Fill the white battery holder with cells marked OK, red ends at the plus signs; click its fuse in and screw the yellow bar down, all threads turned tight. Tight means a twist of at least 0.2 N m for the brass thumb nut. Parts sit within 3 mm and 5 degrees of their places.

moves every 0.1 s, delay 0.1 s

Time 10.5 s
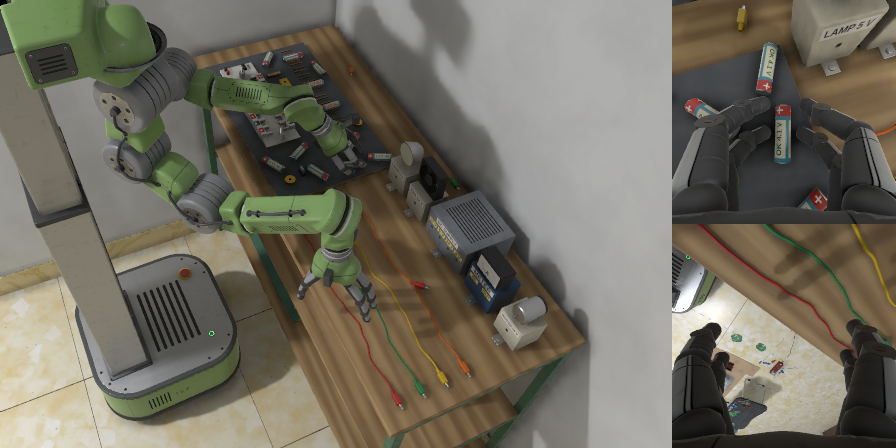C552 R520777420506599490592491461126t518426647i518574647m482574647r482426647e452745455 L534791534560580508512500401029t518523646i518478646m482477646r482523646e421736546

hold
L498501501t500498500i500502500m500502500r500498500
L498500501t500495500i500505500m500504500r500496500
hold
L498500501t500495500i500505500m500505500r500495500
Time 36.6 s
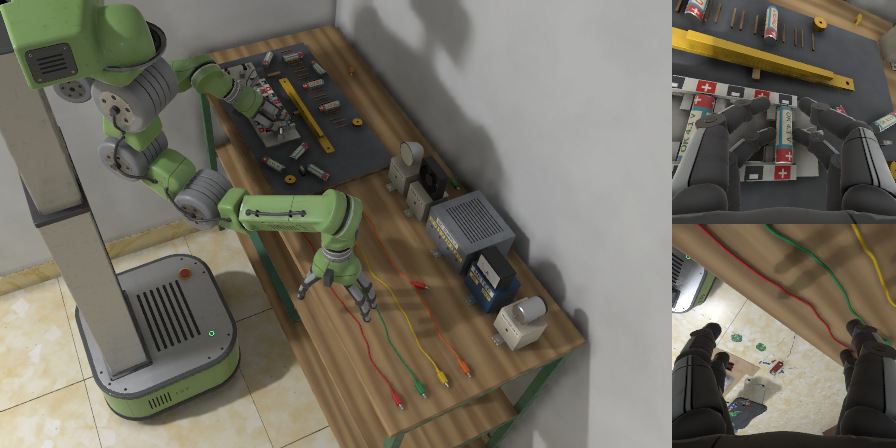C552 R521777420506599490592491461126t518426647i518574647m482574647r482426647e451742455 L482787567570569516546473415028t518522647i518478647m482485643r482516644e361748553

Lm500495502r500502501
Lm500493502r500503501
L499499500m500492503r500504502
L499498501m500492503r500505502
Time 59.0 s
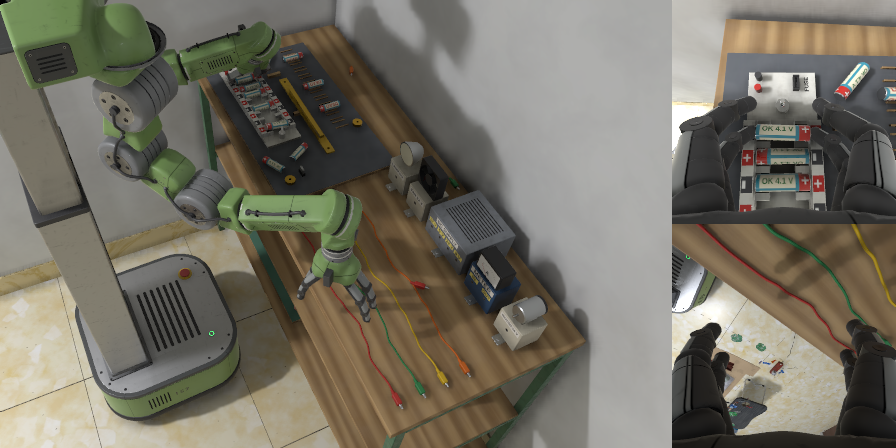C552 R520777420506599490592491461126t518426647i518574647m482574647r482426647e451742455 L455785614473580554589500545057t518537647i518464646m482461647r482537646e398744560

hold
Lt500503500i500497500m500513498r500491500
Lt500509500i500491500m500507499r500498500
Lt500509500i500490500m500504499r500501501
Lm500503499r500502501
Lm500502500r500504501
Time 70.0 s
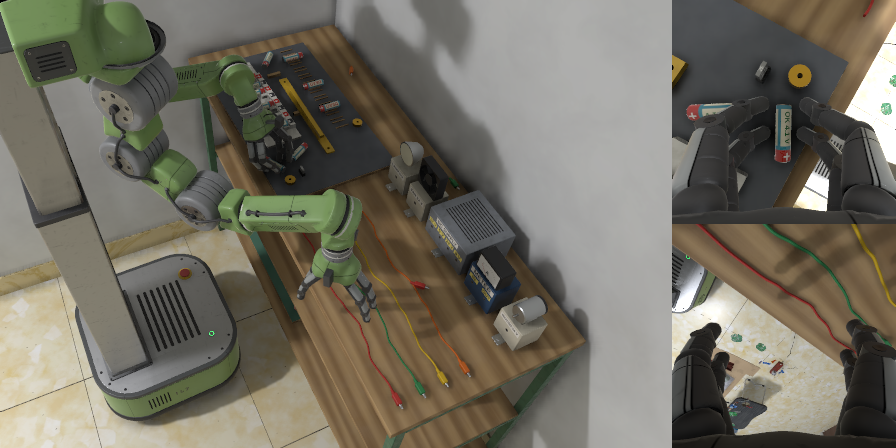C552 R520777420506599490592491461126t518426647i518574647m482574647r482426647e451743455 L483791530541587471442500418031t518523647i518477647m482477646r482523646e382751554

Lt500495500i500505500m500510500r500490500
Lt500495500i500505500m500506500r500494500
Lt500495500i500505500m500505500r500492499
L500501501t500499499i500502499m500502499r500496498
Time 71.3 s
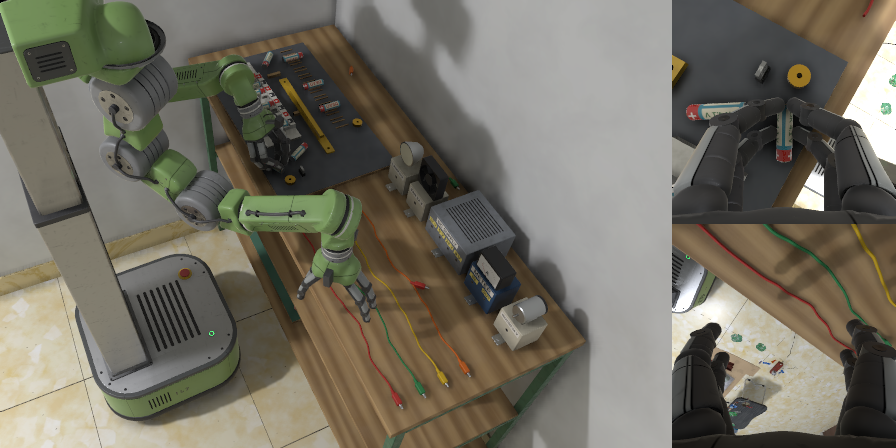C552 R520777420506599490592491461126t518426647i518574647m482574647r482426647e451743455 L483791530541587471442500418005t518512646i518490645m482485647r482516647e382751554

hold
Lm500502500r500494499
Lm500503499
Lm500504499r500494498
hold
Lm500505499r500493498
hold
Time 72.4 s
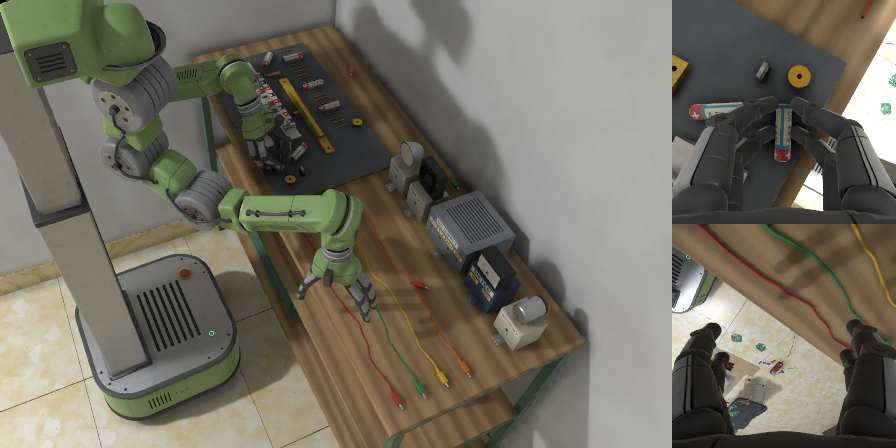C552 R520777420506599490592491461126t518426647i518574647m482574647r482426647e451743455 L483789530541587471442500418011t518514647i518486647m482484647r482515647e383751554

L497464512503492498500m500507498
L493473527506480497500r500492497
L491486543509470497500m500508497
L490495552511464497500
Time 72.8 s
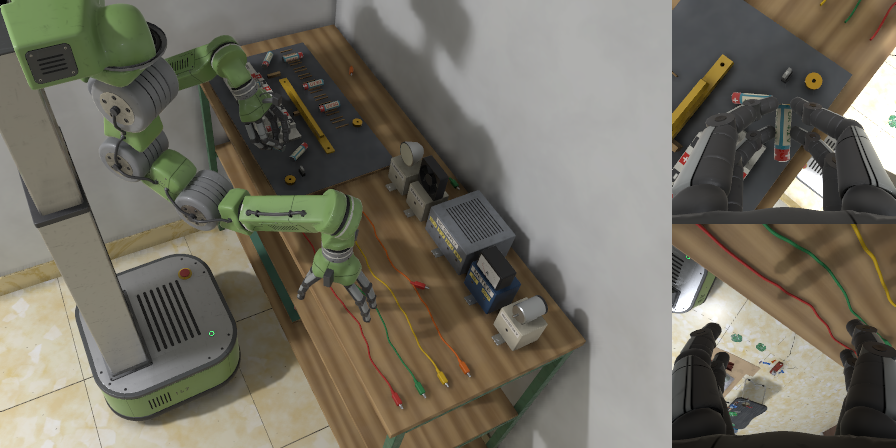C552 R521777420506599490592491461126t518426647i518574647m482574647r482426647e451742455 L482777538548587485459507409011t518514647i518486647m482484648r482514647e382750554

L491499554513462498500m500509497
L491500554513462499500m500509497
L491501553513463501500m500510497
L492505552512464503500m500510496
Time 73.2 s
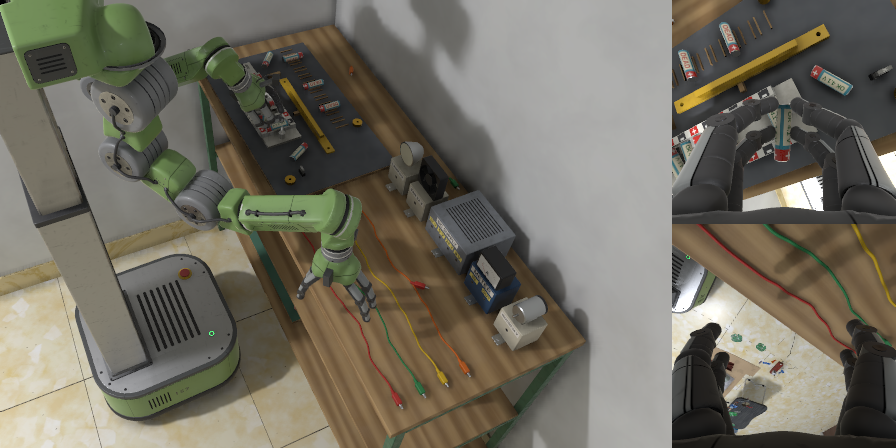C552 R520777420506599490592491461126t518426647i518574647m482574647r482426647e451743455 L480776558549585520503521402011t518514647i518486647m482484647r482514647e378750555

L493510547511467504500
L495515532508478503500m500510496r500491497
L496517516504489501500m500510496
L497513505m500511496r500491496
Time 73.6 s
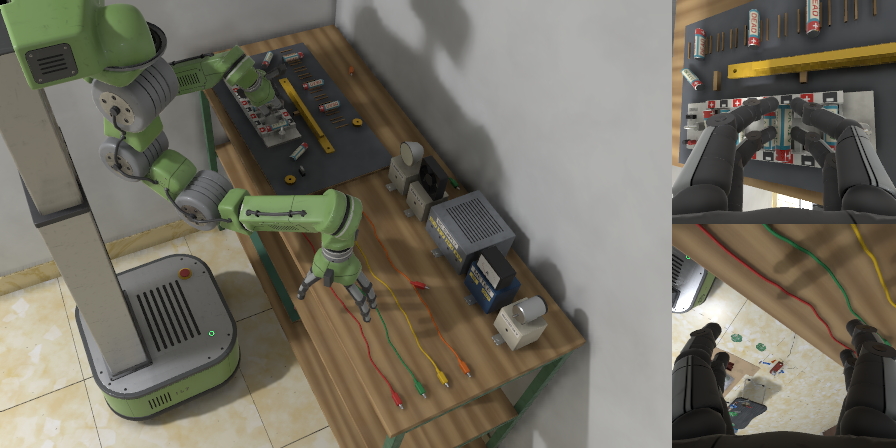C552 R521777420506599490592491461126t518426647i518574647m482574647r482426647e451743455 L478780577531582549542535416011t518514647i518486647m482485647r482515647e384750554

L498504501501499500500r500490496
hold
Lm500511496
hold
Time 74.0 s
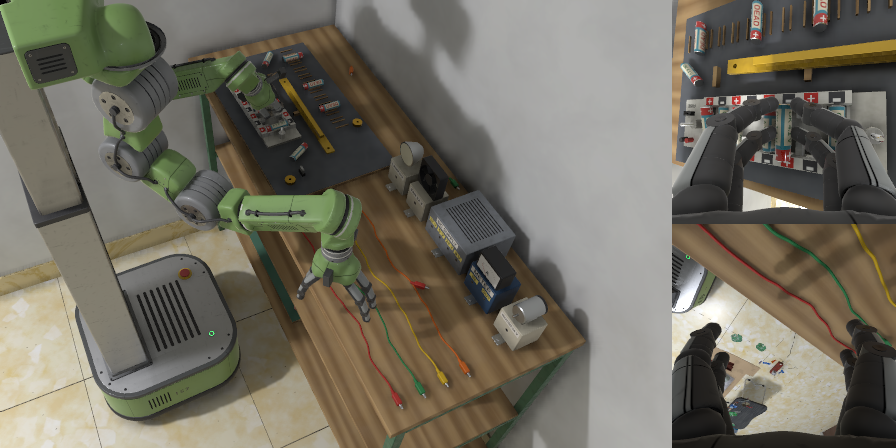C552 R520777420506599490592491461126t518426647i518574647m482574647r482426647e451743455 L477783578529581552545536418011t518514647i518486647m482485647r482515647e385751554

L499501501r500489496
L500506502m500512496
L500510502
L500509502
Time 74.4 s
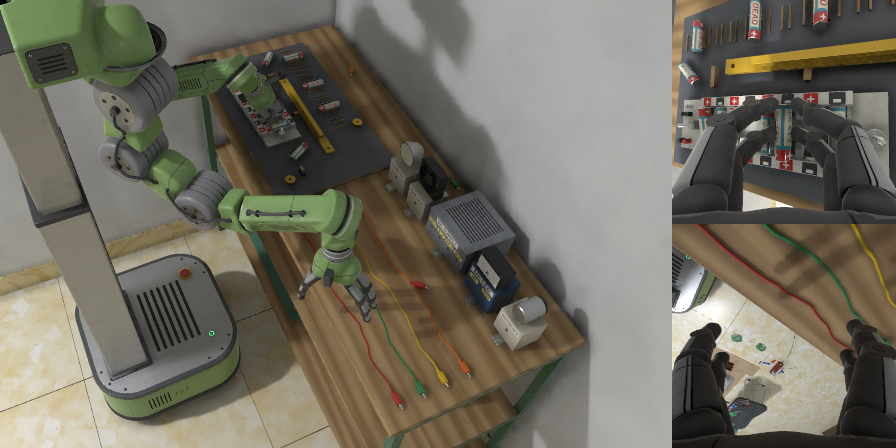C552 R520777420506599490592491461126t518426647i518574647m482574647r482426647e451743455 L478785579529581552545536418011t518514647i518486647m482485647r482515647e385751554

L498505501r500488496
L498501500m500512495
L498500499
L498501500m500513495r500488495
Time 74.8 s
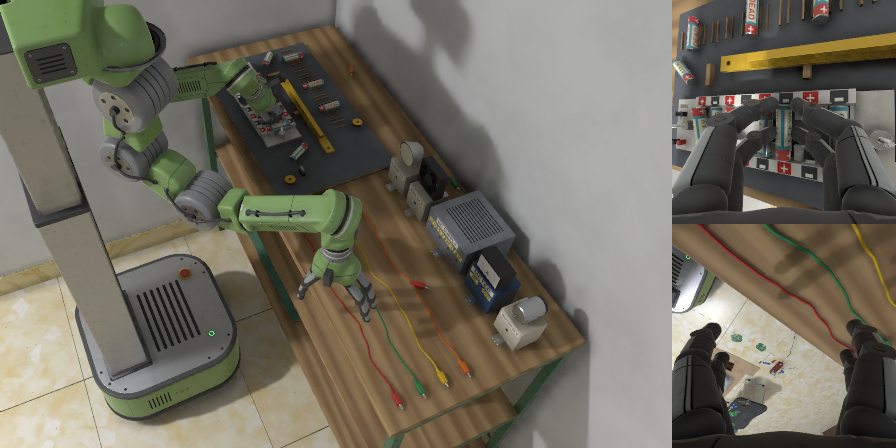C552 R520777420506599490592491461126t518426647i518574647m482574647r482426647e451743455 L477787579529581552545536418011t518514647i518486647m482486647r482515647e384752554

L499502501r500487495
L500503501
L500503501
L500502501r500487495
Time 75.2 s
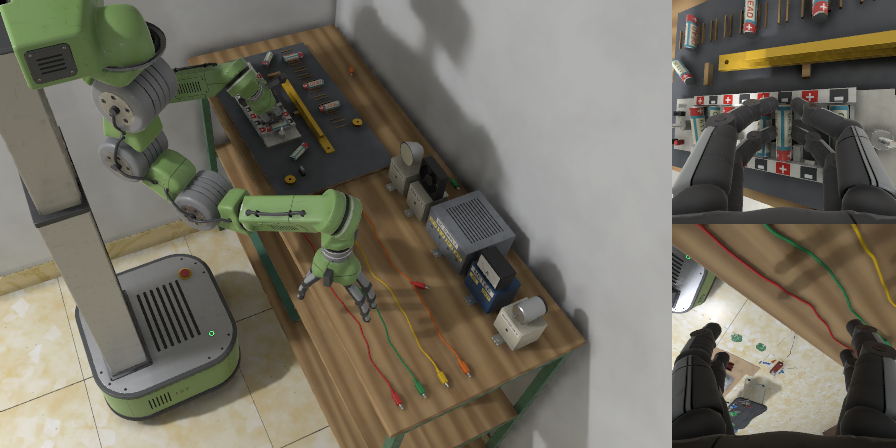C552 R520777420506599490592491461126t518426647i518574647m482574647r482426647e451743455 L477788579529581552545536418011t518514647i518486647m482486647r482515647e384752554

Lm500513495
Lr500486495
hold
Lt500503500i500497500m500511496r500489495
Lt500509500i500491500m500504496r500496496
Lt500509500i500491500m500502497r500499496
Lm500501497r500500497
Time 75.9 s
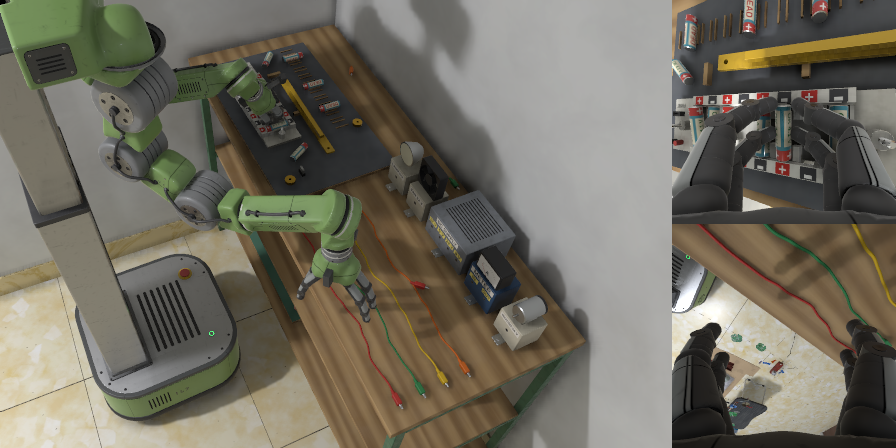C552 R520777420506599490592491461126t518426647i518574647m482574647r482426647e451743455 L477788579529581552545536418014t518515647i518485647m482485647r482514646e384752554

Lm500499498r500501498
Lm500498499r500502499
Lm500497500r500503500
Lm500496502r500504502
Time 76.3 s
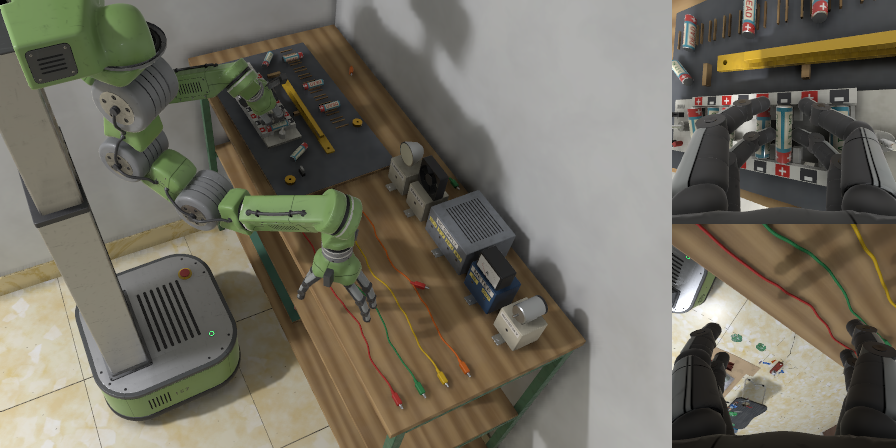C552 R521777420506599490592491461126t518426647i518574647m482574647r482426647e451743455 L478788579529581552545536418029t518522646i518477647m482484644r482517644e384752554

Lm500495503r500505503
L499499500m500495502
L499498500m500497501r500504502
L499496500r500505502
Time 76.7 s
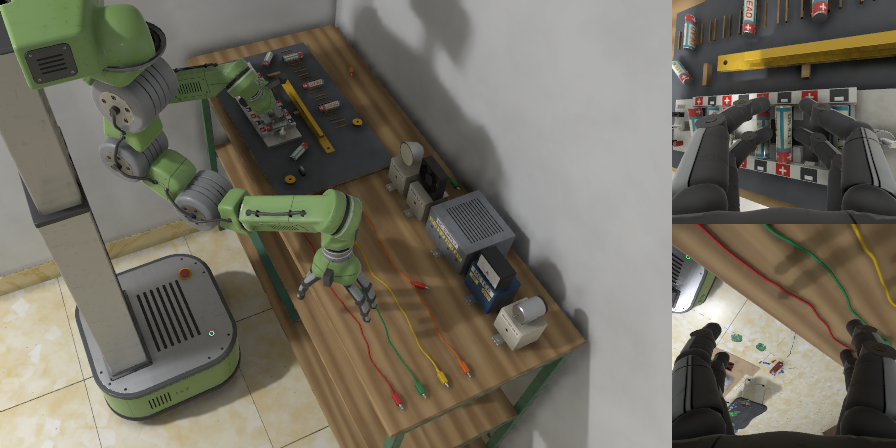C552 R520777420506599490592491461126t518426647i518574647m482574647r482426647e451743455 L478788579529581552545536418030t518523646i518477647m482479646r482520645e384752554

L499492501
L499487501
L500482499499499499500r500499500
L505478490497495497500r500499500
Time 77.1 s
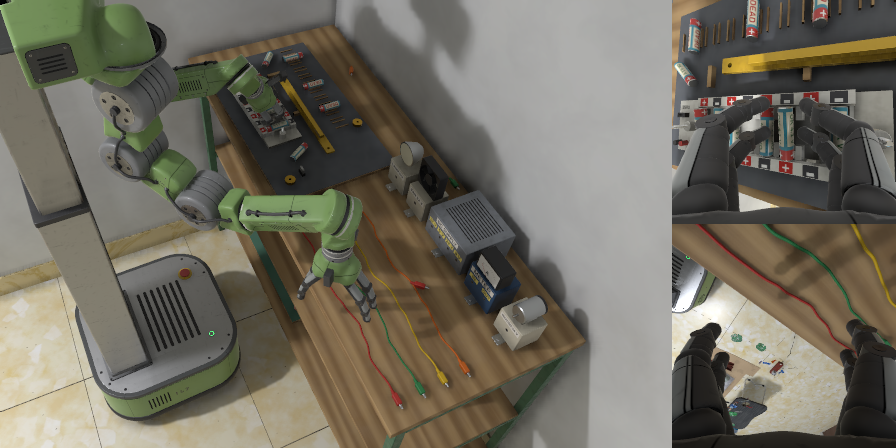C552 R521777420506599490592491461126t518426647i518574647m482574647r482426647e451743455 L478785579529581552545536418030t518523647i518477647m482478646r482524647e385751554

L513476479496491494500
L522484468494486491500
L526493461493483489500
L528498458492481488500
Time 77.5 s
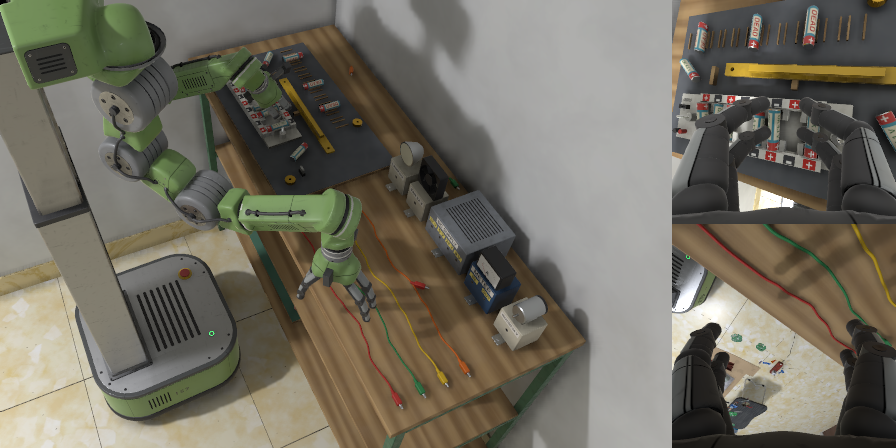C552 R520777420506599490592491461126t518426647i518574647m482574647r482426647e451743455 L483777571529581550557528422030t518523647i518477647m482478646r482523647e392749552

L527500457493481487500
L526503458494482486500
L523507462496483487500
L515512474497489491500
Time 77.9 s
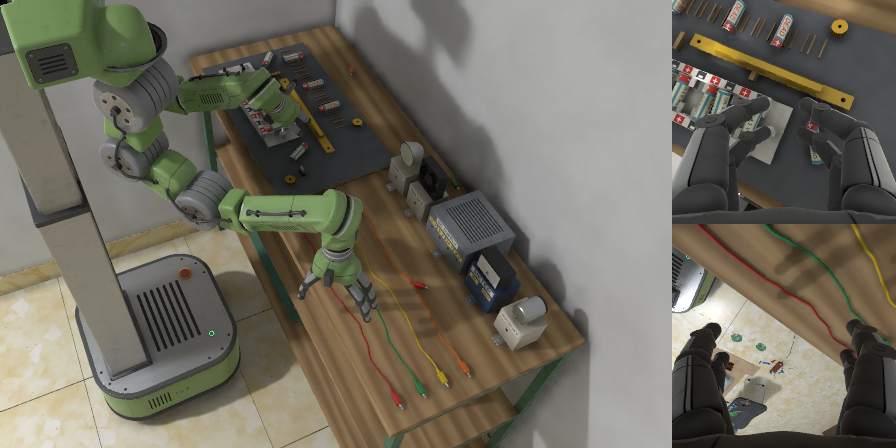C552 R521777420506599490592491461126t518426647i518574647m482574647r482426647e451743455 L494777553530581551579509439030t518523647i518477647m482478646r482523647e405747546

L506515487498495495500
L501511497
hold
hold
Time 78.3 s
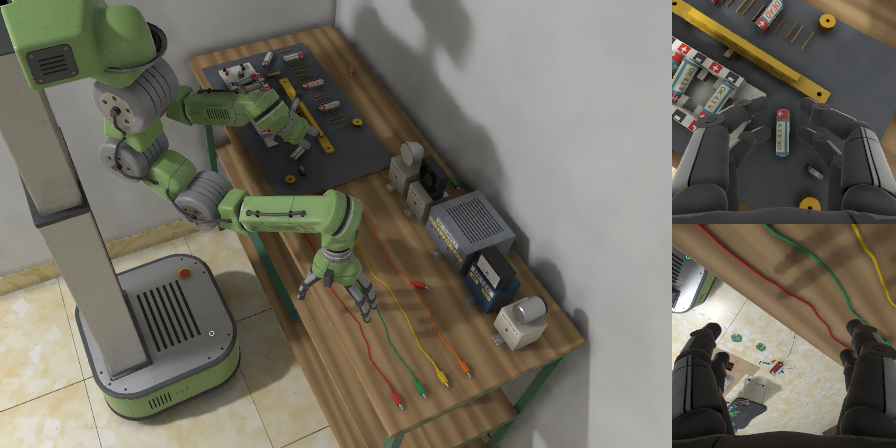C552 R521777420506599490592491461126t518426647i518574647m482574647r482426647e451743455 L498782546531580552585501448030t518523647i518477647m482478646r482523647e409748542

L498499500500500500500
hold
hold
L499508501
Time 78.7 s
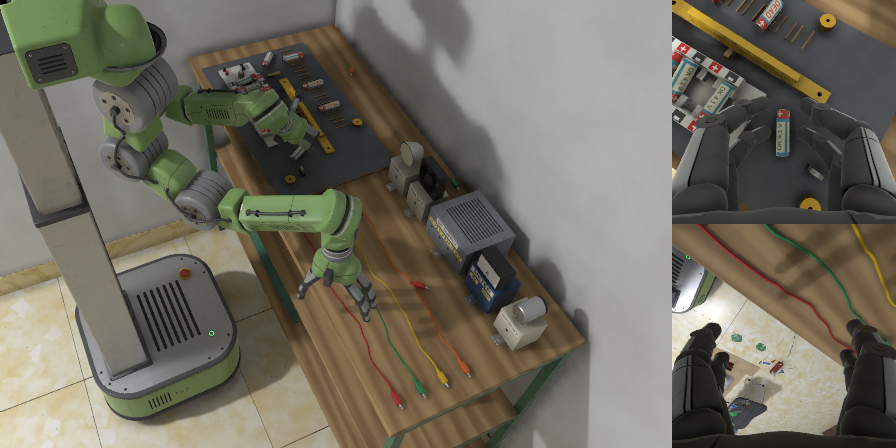C552 R520777420506599490592491461126t518426647i518574647m482574647r482426647e451743455 L498782546531580552585501448030t518523647i518477647m482478646r482523647e409748542

L498516502
L498520502
L498517501
L498511500
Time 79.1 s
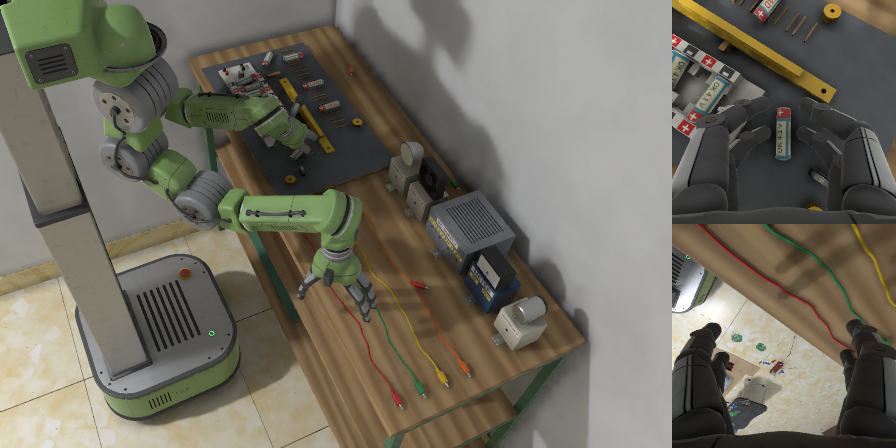C552 R520777420506599490592491461126t518426647i518574647m482574647r482426647e451743455 L498787546531580552585501448030t518523647i518477647m482478646r482523647e408750543

hold
hold
hold
Lt500495500i500505500m500504500r500494500
hold
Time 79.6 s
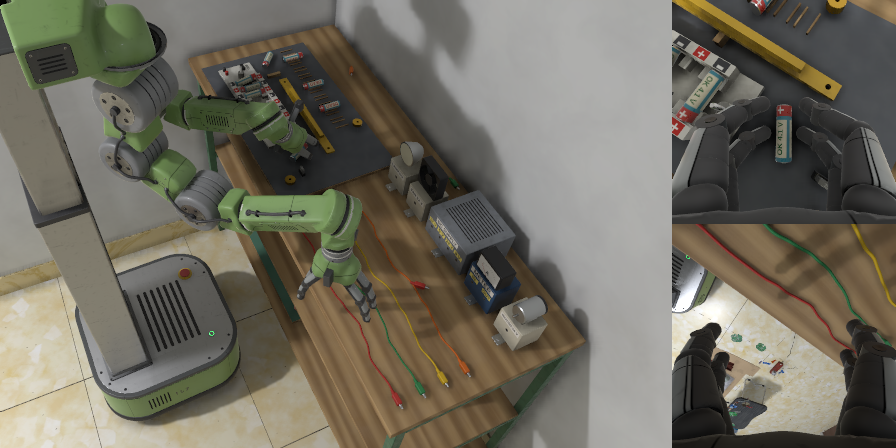C552 R520777420506599490592491461126t518426647i518574647m482574647r482426647e451743455 L498790546531580552585501448030t518523647i518477647m482478646r482523647e408751543

Lt500495500i500506500
L499501501t500495500i500506500m500504500r500493499
Lt500495500i500505500m500504500r500493499
Lm500504500
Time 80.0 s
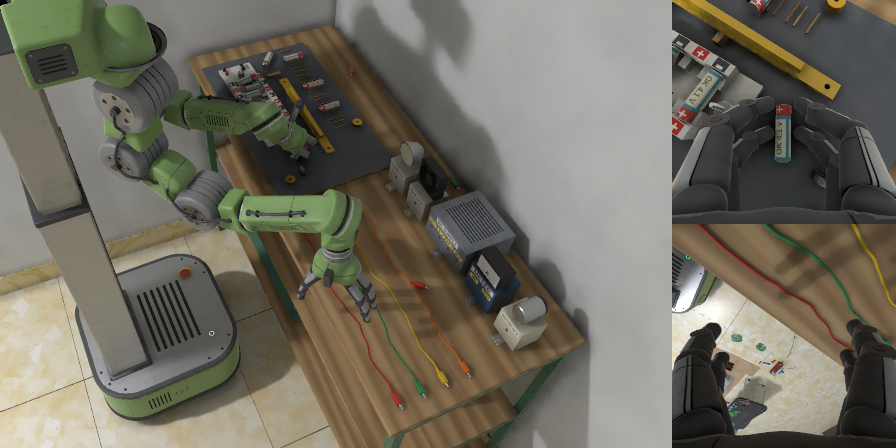C552 R520777420506599490592491461126t518426647i518574647m482574647r482426647e451743455 L498790546531580551585500448018t518517647i518483647m482481646r482520647e408751543

Lt500499500i500502499m500501500r500497499
Lt500496498i500507497m500506498r500492497
Lt500492497i500512495m500511496r500486495
Lt500490496i500515494m500515494r500482493
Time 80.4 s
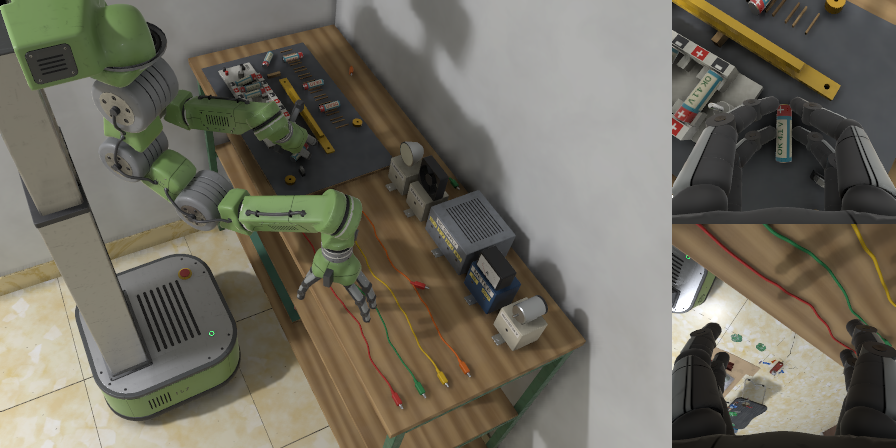C552 R520777420506599490592491461126t518426647i518574647m482574647r482426647e451743455 L498790546531580551585500448010t518513646i518488646m482484646r482517647e408751543

Li500512495m500515494
Lt500506502i500492503m500501501r500498500
hold
Lt500505502
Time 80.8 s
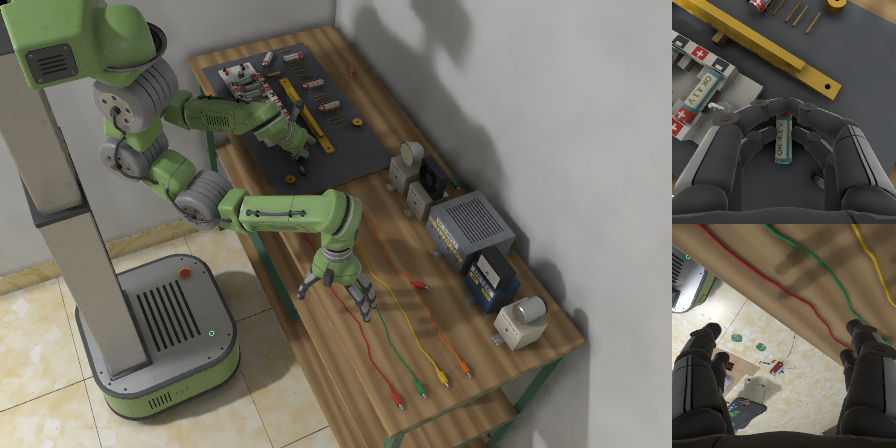C552 R520777420506599490592491461126t518426647i518574647m482574647r482426647e451743455 L498791546531580551585500448000t518508644i518495643m482486646r482515646e408751543

Lr500497500
Li500498501m500502500r500496500
Lm500503500
Lr500496500
Lr500495499
L499495501m500504499
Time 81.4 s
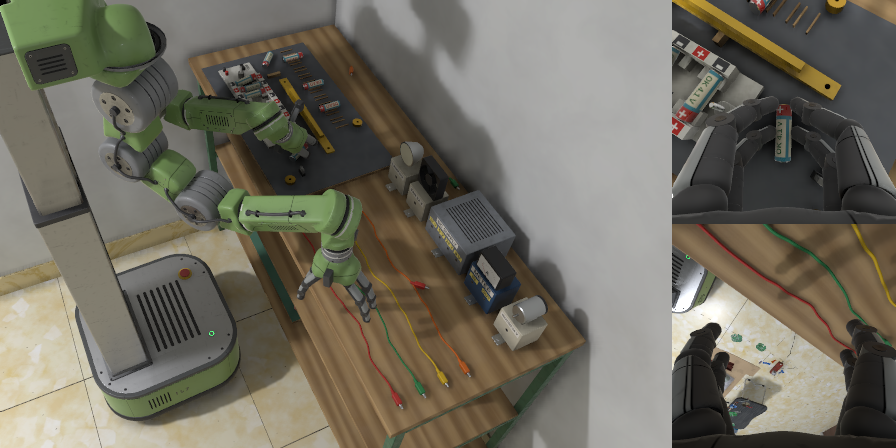C552 R520777420506599490592491461126t518426647i518574647m482574647r482426647e451743455 L498790546531580551585501448011t518513646i518487647m482485647r482515647e408751543

L499486501
L497473503500501500500m500505498
L493464507500503500500m500506498r500494498
L486467517500509500500
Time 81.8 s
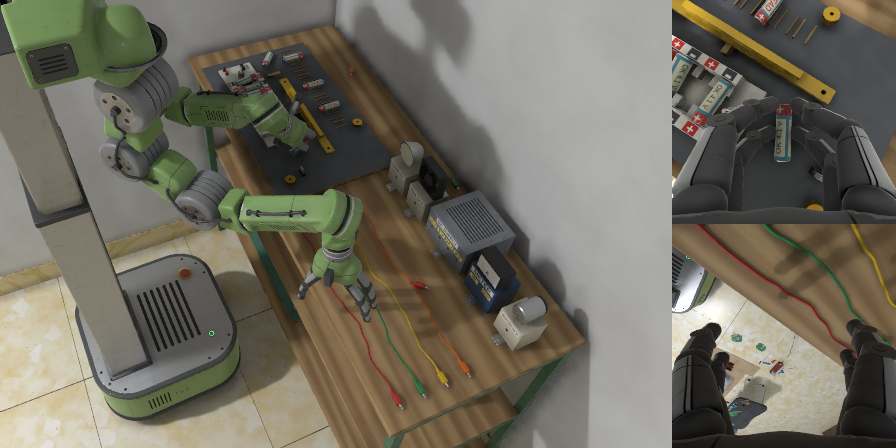C552 R521777420506599490592491461126t518426647i518574647m482574647r482426647e451743455 L498785546531580551585501448011t518513646i518486647m482484648r482515648e408750543

L478480529500515500500m500506498
L473493537500520500500r500493498
L471498540500521500500m500507497
L471502539500521500500r500493497
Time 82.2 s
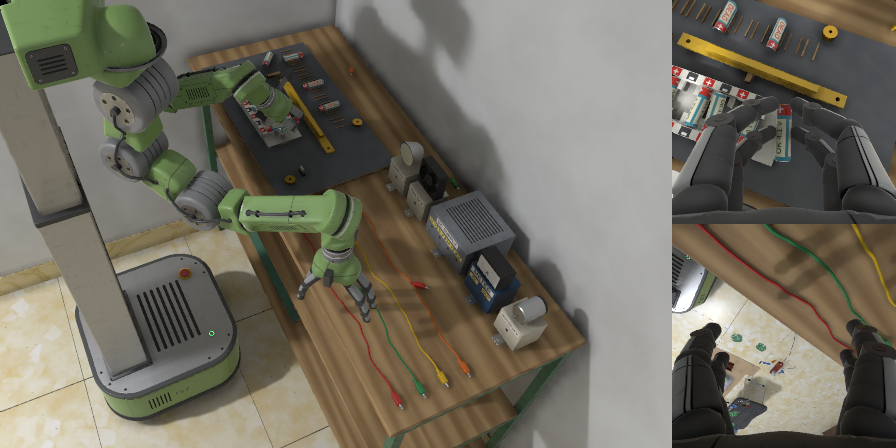C552 R520777420506599490592491461126t518426647i518574647m482574647r482426647e451742455 L490776558542580542571500429011t518513646i518486647m482485648r482515648e396751550

L472507537501520500500
L478511529501516500500m500508497r500492497
L487515517500509500500
L494514507500503500500r500492497
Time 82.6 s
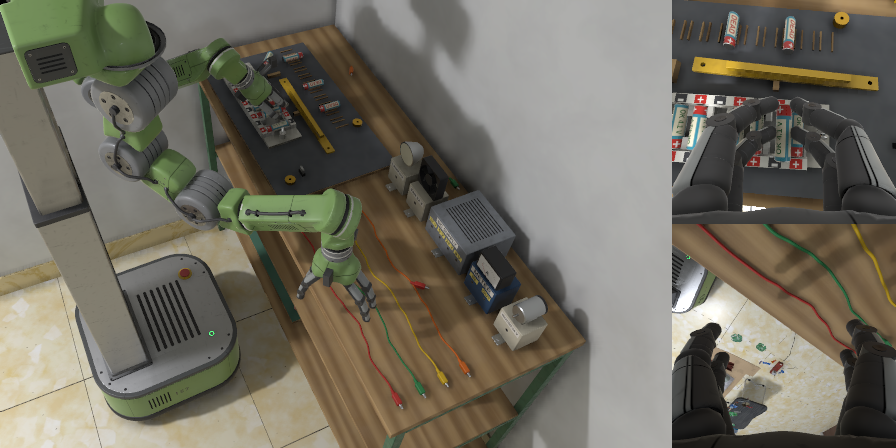C552 R520777420506599490592491461126t518426647i518574647m482574647r482426647e451742455 L481779572551580530550500413011t518513646i518486647m482485647r482515647e377754554

L497508501m500509497
hold
Lr500491497
hold
Lm500510496r500491496
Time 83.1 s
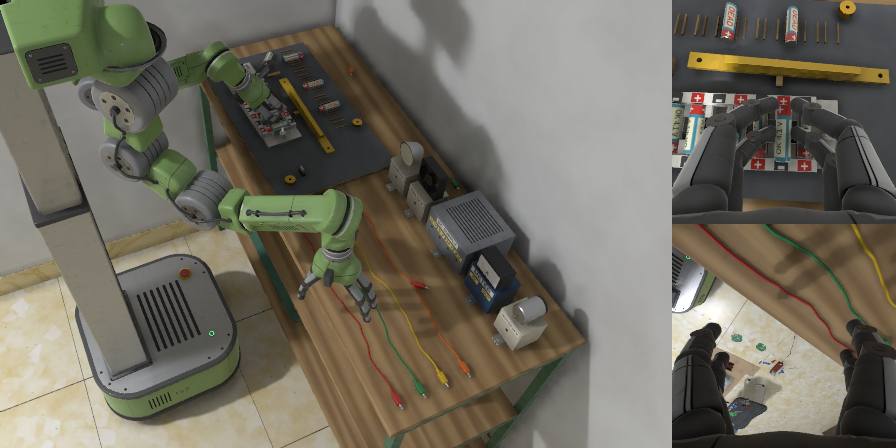C552 R521777420506599490592491461126t518426647i518574647m482574647r482426647e451743455 L480783573551581530549501413011t518513646i518486647m482485647r482515647e374754554

hold
hold
Lm500510496r500490496
Lm500511496
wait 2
L499504502500500499500r500489496
L499509503
L498509502m500512496
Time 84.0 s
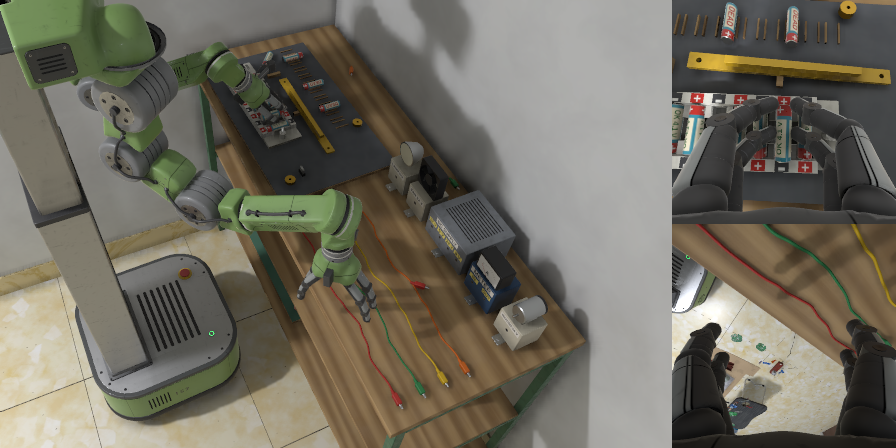C552 R520777420506599490592491461126t518426647i518574647m482574647r482426647e451743455 L480784573552580530549500413011t518513646i518486647m482485647r482515647e374755554

L498505501r500488496
L498501500
L497500499
hold
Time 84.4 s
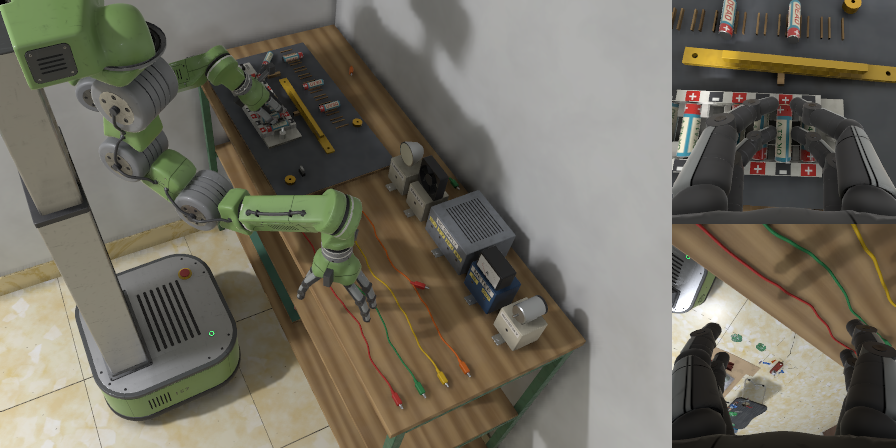C552 R520777420506599490592491461126t518426647i518574647m482574647r482426647e451743455 L480786573552580530549500413011t518513646i518486647m482486647r482515647e373755554

L499499500r500487495
Lm500513495
L500499501
hold
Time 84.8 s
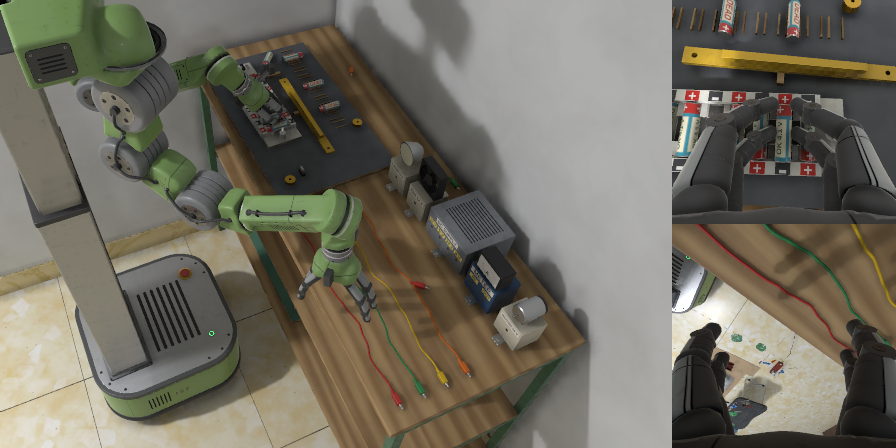C552 R521777420506599490592491461126t518426647i518574647m482574647r482426647e451743455 L480786573552580530549500413011t518513646i518486647m482486647r482515647e373755554

Lr500486495
hold
hold
Lm500514495
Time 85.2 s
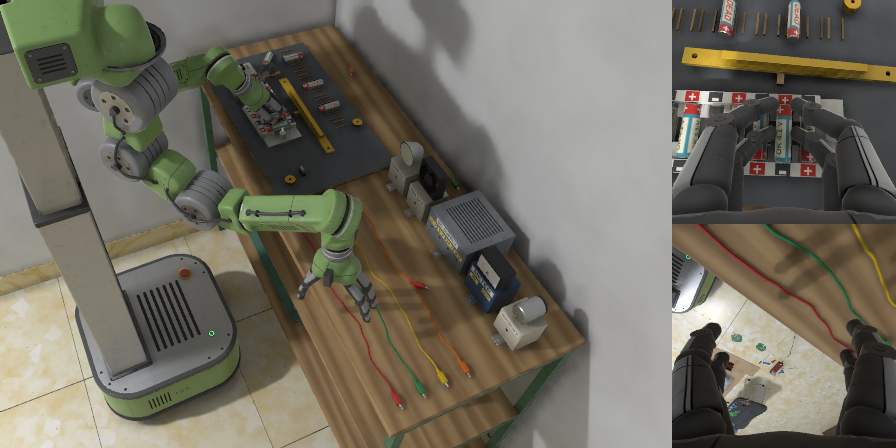C552 R520777420506599490592491461126t518426647i518574647m482574647r482426647e451743455 L480786573552580530549500413011t518513646i518486647m482485647r482515647e373755554

Lt500506500i500494500m500508495r500492495
Lt500510500i500491500m500502496r500497496
Li500491500m500501496r500499496
Lt500505500m500500497r500500497
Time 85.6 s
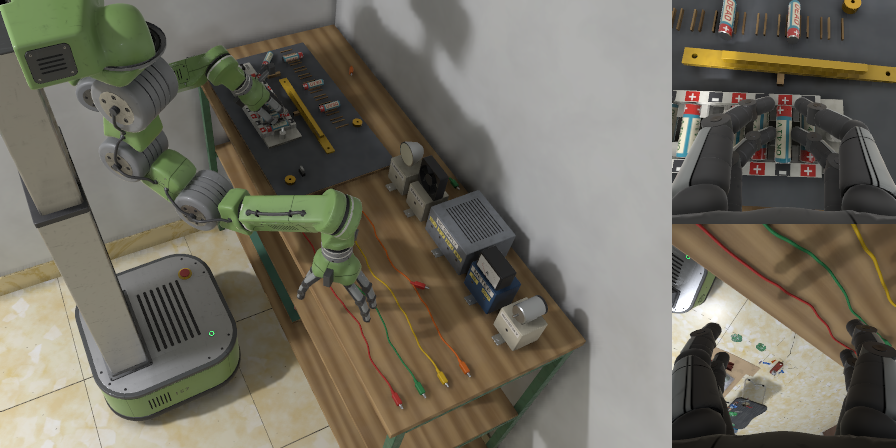C552 R520777420506599490592491461126t518426647i518574647m482574647r482426647e451743455 L480786573552580530549500413020t518518646i518483647m482485646r482515646e373755554

Lm500499499r500501499
Lm500498500r500502500
Lm500497501r500503501
Lm500495502r500505502
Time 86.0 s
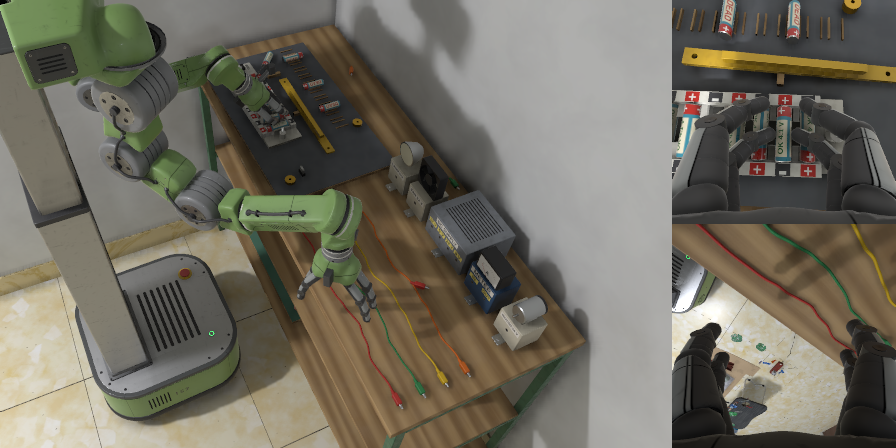C552 R520777420506599490592491461126t518426647i518574647m482574647r482426647e451743455 L480786573552580530549500413030t518523646i518477647m482483644r482517644e373755554

Lm500495502r500505502
L498498500m500495502r500504502
L498497500m500495502r500504502
L499495501m500495502r500504502
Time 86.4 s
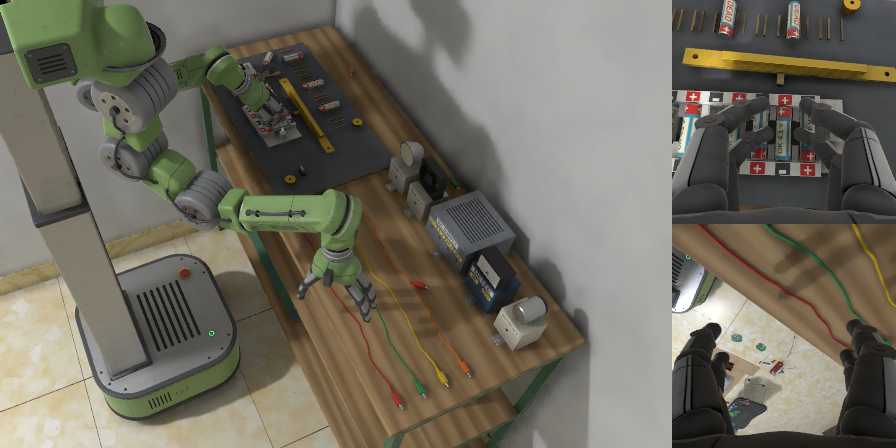C552 R520777420506599490592491461126t518426647i518574647m482574647r482426647e451743455 L480785573552580530549500413030t518523646i518477647m482480645r482521646e373755554

L499490501m500496502
L499484500m500498501r500501500
L497481509500497499500m500501500
L495481526500491500500
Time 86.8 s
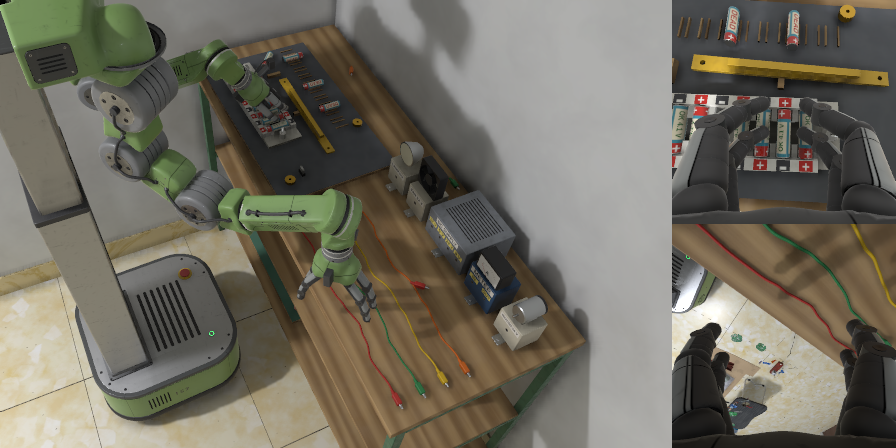C552 R520777420506599490592491461126t518426647i518574647m482574647r482426647e451743455 L480781573552580530549500413030t518523646i518477647m482475647r482523647e374754554

L493486542500486500500
L492493551500482500500
L491498556501480500500
L491499558501479500500
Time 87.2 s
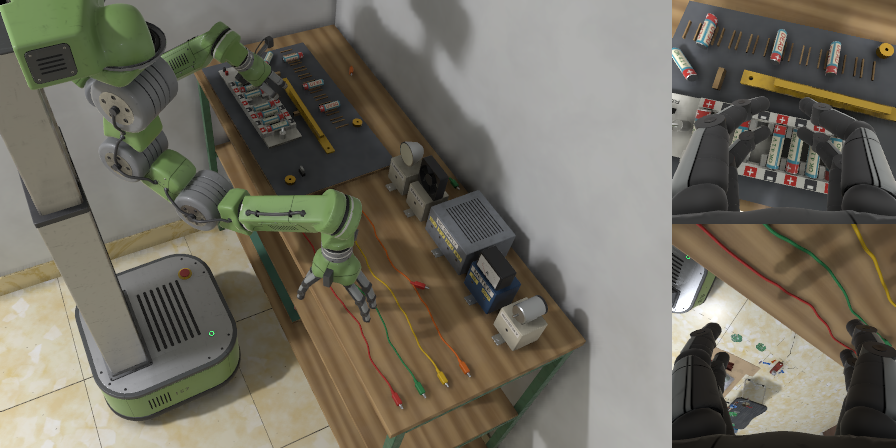C552 R520777420506599490592491461126t518426647i518574647m482574647r482426647e451743455 L478776591545580540566500425030t518523646i518477647m482477647r482523647e378753554

L491499557501480500500
L490499557500480500500
L490500557500479500500
L490500557501479500500
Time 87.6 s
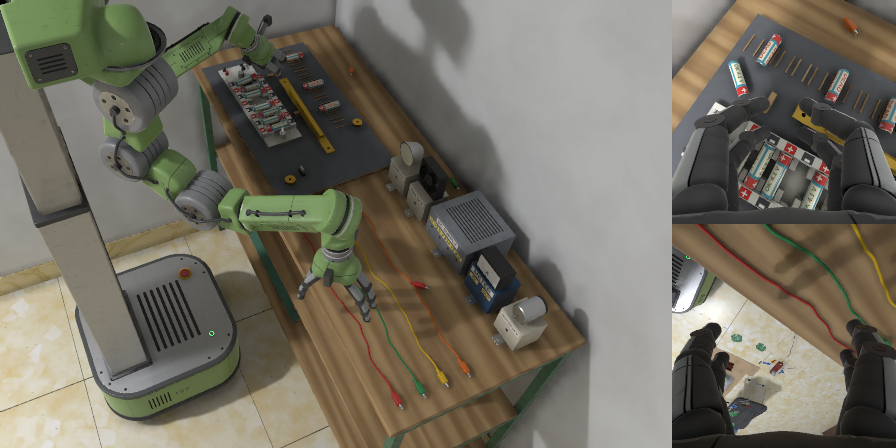C552 R520777420506599490592491461126t518426647i518574647m482574647r482426647e451743455 L475776615532580550585500447030t518523646i518477647m482477647r482523647e386753557

L491502557501480501500
L491505555501481500500
L492510544501484500500
L495515526500490500500
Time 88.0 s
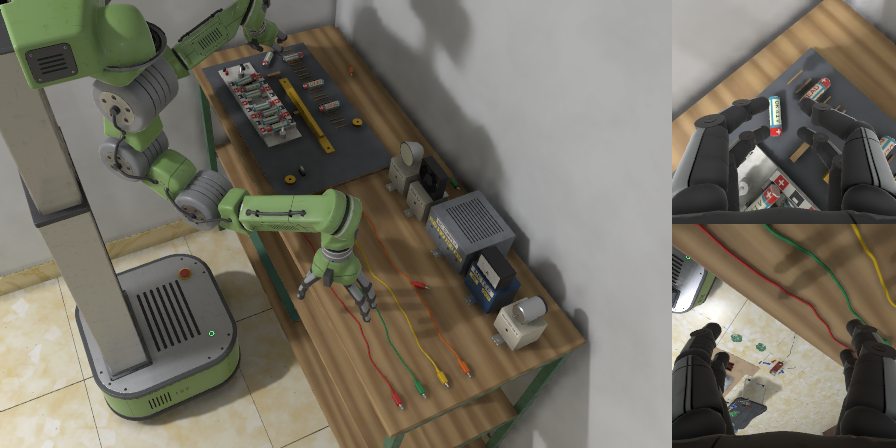C552 R521777420506599490592491461126t518426647i518574647m482574647r482426647e451743455 L472778638517580558596500472030t518523646i518477647m482477647r482523647e397752564

L497514511500496500500
hold
hold
hold
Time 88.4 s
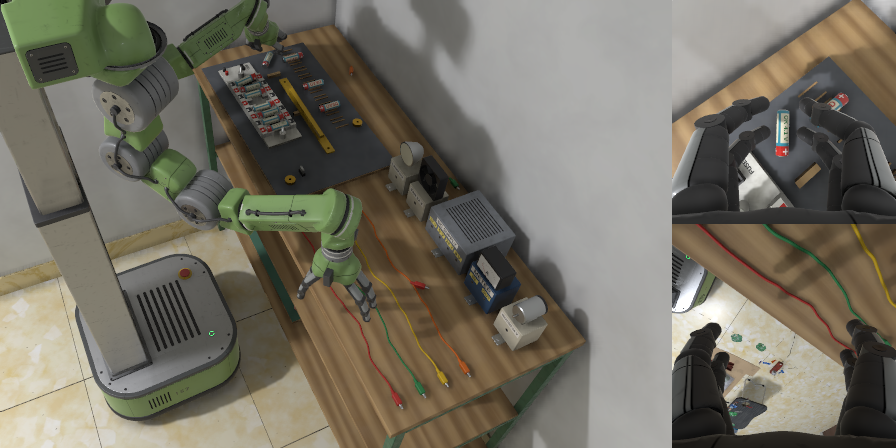C552 R520777420506599490592491461126t518426647i518574647m482574647r482426647e451743455 L471782643513580558597500478030t518523646i518477647m482477647r482523647e399752567

hold
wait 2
L500500500
hold
L499500500
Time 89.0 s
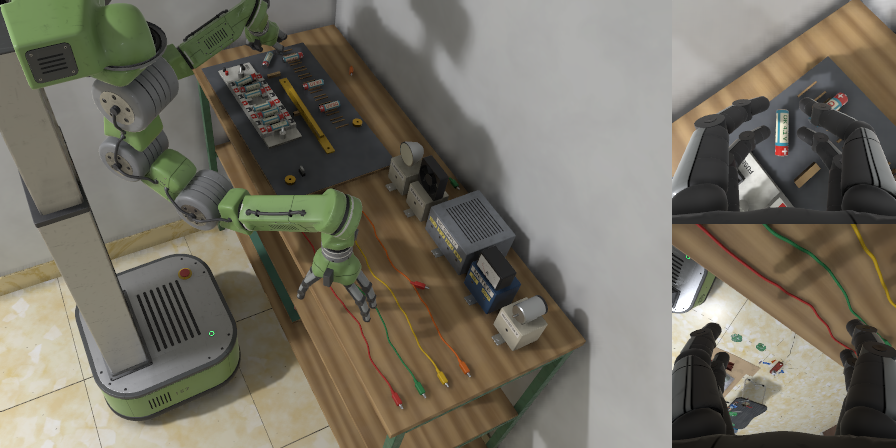C552 R520777420506599490592491461126t518426647i518574647m482574647r482426647e451743455 L471782643513580558597500478030t518523646i518477647m482477647r482523647e399752567

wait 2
L498508500
L498516500
L497520501
L498518501
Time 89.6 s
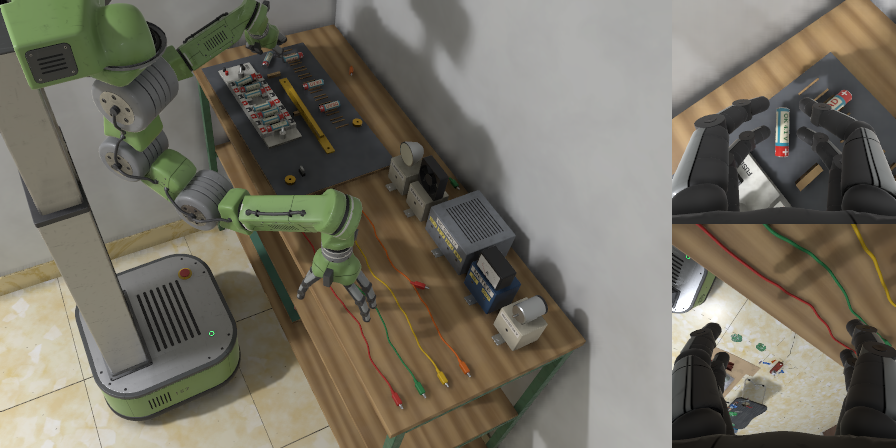C552 R520777420506599490592491461126t518426647i518574647m482574647r482426647e451743455 L471785643513580558597501477030t518523646i518477647m482477647r482523647e399753566

L498512500
hold
hold
Lr500499500
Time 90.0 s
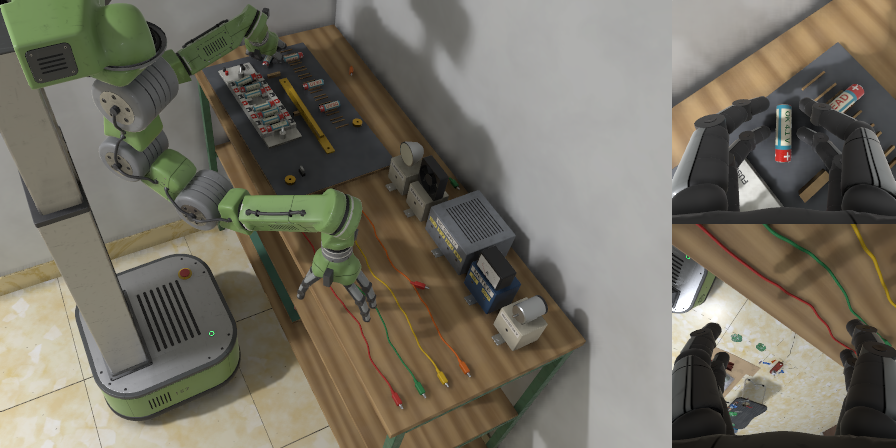C552 R520777420506599490592491461126t518426647i518574647m482574647r482426647e451743455 L471790643513580558597500478030t518523646i518477647m482477647r482523647e398754566

Lt500497500i500503500m500504500r500497500
Lt500495500i500505500m500506500r500495500
Li500505500
Lt500495500i500505500m500507499r500494500
Lt500495500i500505500m500507499r500495500
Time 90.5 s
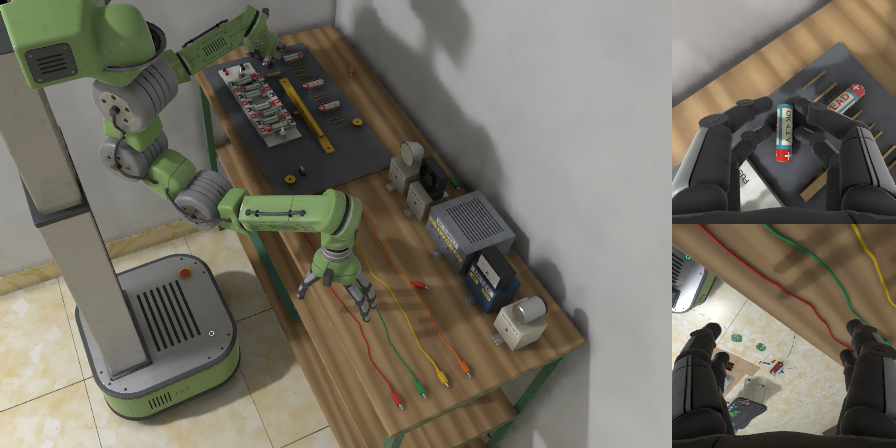C552 R520777420506599490592491461126t518426647i518574647m482574647r482426647e451743455 L470790643513580558597501477022t518519646i518481647m482478648r482520647e398754566

Li500505500m500507499r500495500
Lt500497499i500506498m500508498r500494498
Lt500493498i500511496m500513496r500488496
Lt500490496i500516493m500517493r500483493
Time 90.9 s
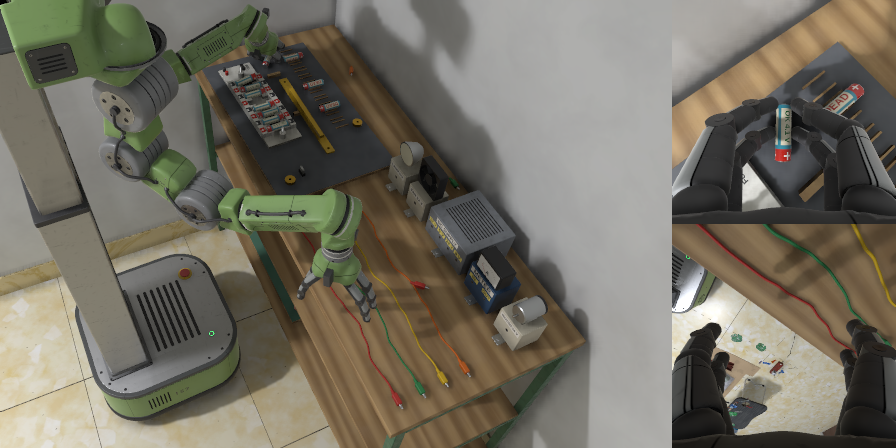C552 R521777420506599490592491461126t518426647i518574647m482574647r482426647e451743455 L471790643513580558597501477011t518514646i518487646m482484647r482516647e398754566

Lt500491496m500518492r500483493
Lt500505502i500493503m500502500r500499500
hold
Lr500499501
